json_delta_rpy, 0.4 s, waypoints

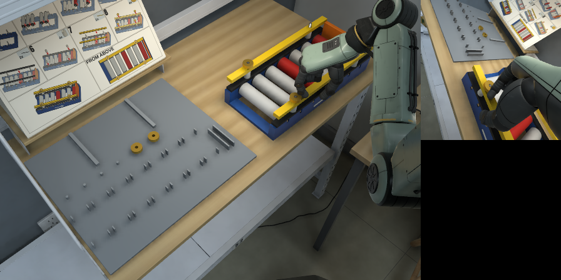R 476 42 117, 0 -1 -100, 27 96 -1, 16, tips 19 29 148, 21 75 148, 8 53 77, -13 51 69. Base. Camera -195 378 855, 60 -7 -80, -12 -99 -1

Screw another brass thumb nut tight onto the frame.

{"arm": {"position": {"x": -23.5, "y": 9.1, "z": -0.5}, "rotation": {"roll": -0.1, "pitch": 0.1, "yaw": 0.0}, "grip": 0.19, "thumb": {"thumb_x": 0.0, "thumb_y": -0.9, "thumb_z": 0.0}, "index": {"index_x": -1.2, "index_y": 10.3, "index_z": 2.4}, "middle": {"middle_x": 0.0, "middle_y": -0.4, "middle_z": 6.4}, "ring": {"ring_x": 0.0, "ring_y": -3.0, "ring_z": 8.0}}, "base": {"forward": 0.2, "left": 0.0, "turn_left": 0.1}}
